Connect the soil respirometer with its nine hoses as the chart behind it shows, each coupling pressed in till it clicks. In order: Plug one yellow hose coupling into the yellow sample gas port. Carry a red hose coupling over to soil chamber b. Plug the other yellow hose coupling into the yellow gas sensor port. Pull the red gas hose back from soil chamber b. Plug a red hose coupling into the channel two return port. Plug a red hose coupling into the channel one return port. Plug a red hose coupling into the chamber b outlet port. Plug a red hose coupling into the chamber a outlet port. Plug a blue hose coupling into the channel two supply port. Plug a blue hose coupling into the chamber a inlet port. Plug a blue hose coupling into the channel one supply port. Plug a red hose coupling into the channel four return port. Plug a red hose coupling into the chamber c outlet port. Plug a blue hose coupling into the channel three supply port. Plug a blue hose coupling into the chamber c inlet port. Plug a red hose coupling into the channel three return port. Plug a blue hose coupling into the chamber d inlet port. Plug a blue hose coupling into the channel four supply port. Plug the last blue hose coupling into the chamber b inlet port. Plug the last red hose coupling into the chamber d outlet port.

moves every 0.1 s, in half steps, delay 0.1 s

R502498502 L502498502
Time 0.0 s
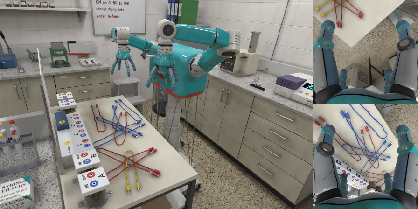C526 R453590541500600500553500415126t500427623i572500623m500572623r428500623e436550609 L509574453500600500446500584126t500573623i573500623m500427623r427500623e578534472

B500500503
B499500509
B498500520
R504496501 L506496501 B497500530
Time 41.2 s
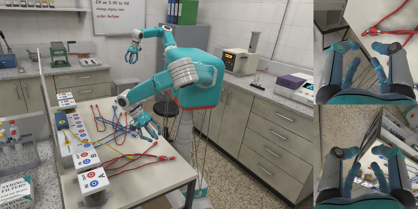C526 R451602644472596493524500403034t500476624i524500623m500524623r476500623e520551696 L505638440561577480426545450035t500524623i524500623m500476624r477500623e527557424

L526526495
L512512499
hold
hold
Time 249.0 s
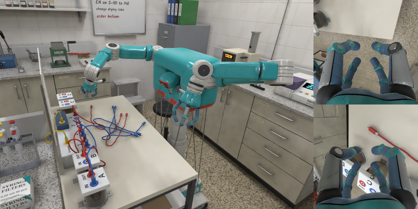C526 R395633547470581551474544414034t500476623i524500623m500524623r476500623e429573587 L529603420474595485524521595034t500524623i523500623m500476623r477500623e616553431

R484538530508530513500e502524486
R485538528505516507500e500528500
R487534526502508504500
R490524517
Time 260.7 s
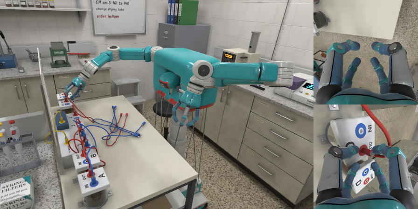C526 R373627534441573466421456542036t500475623i525500623m500524623r472500624e426579622 L529603420474595485524521595034t500524623i523500623m500476623r477500623e616554431

R563428535r504500499e510452545
R563440522501502492500 Le500498500
R562456511500504482500
R564466494496508470500
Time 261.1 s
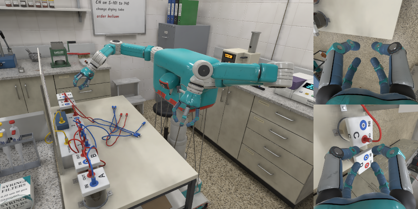C526 R386613539443575466420459543035t500476623i524500623m500524623r476500623e428569628 L529602420474595485524521595034t500524623i523500623m500476623r477500623e616553431

R567484484497512460500
R569492469498512454500
R574504459498514452500
R584514447500516450500
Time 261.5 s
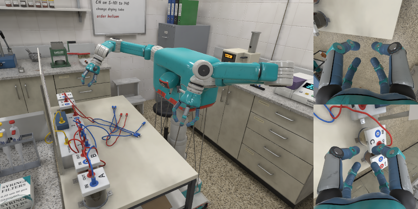C526 R401611534465588468415485551035t500476623i524500623m500524623r476500623e426569621 L529603420474595485524521595034t500524623i523500623m500476623r477500623e616554431

R597518438502516449500
R606522431504518449500
R608522428504518451500
R608524428506516451500
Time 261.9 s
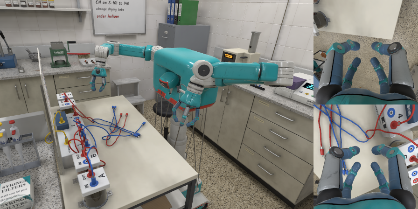C526 R422616520496596471423515562035t500476623i524500623m500524623r476500623e426574605 L529603420474595485524521595034t500524623i523500623m500476623r477500623e616554431

R606526431508516453500
R603524433510518452500
R597524438512518452500e521534429
R591532440512516450500
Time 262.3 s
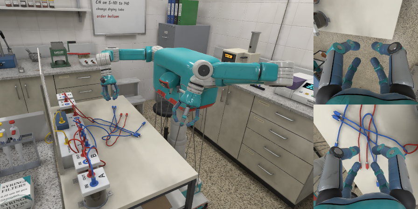C526 R445622505527593475442536573035t500476623i524500623m500524623r476500623e429581587 L529603420474595485524521595034t500524623i523500623m500476623r477500623e616554431

R584540445514516452500
R575548451513514458500
R567554455512510466500
R558560463509506477500
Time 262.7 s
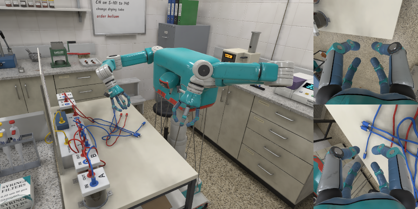C526 R462631493554582479464545582035t500476623i524500623m500524623r476500623e436593574 L529603420474595485524521595034t500524623i523500623m500476623r477500623e616554431

R551562470504504485500
R536550479501502494500
R521530487
R509512495
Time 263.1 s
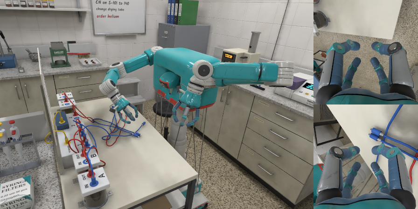C526 R472643487561577481470545584035t500476623i524500623m500524623r476500623e441600568 L529603420474595485524521595034t500524623i523500623m500476623r477500623e616554431

hold
hold
hold
R503504494500502500500
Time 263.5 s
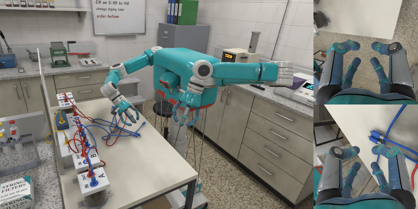C526 R472644486561577481470545584035t500476623i524500623m500524623r476500623e441600568 L529603420474595485524521595034t500524623i523500623m500476623r477500623e616554431

R506514483500504500500
R511528472500506500500
R512536466500506500500
R510538467500506500500
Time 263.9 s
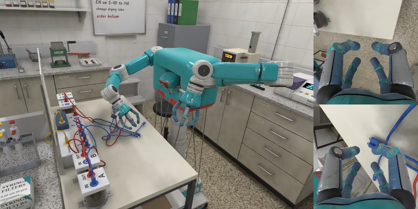C526 R474650481561577479473545585035t500476623i524500623m500524623r476500623e446603564 L529603420474595485524521595034t500524623i523500623m500476623r477500623e616554431

R509534473
R508526485
R505518493
R501514496
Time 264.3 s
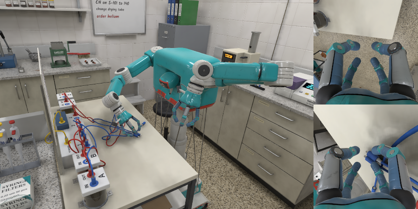C526 R475656476560577478474545586035t500476623i524500623m500524623r476500623e451605559 L529603420474595485524521595034t500524623i523500623m500476623r477500623e616554431

R500512496
R499510494
R497508492
R495506491
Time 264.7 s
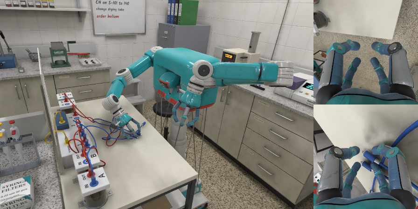C526 R475659475560577478474545586034t500476623i523500623m500524623r476500623e453606557 L529603420474595485524521595034t500524623i523500623m500476623r477500623e616554431

R495508493
R495508495
Rt500505500i496500500m500496500r505500500
hold
